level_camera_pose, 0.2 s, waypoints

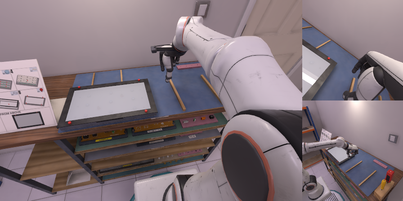R 74 405 590, -1 100 4, -19 -4 98, 45, tips 21 20 175, 21 112 176, 9 62 106, -14 57 94, -30 55 84. Base. Head -11 46. Camera 538, 0 72 70, 100 0 0
R518601398499600504481496598045t500500500i500500500m500500500r500500500l500500500 B500500500 E500500

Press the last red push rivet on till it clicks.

done
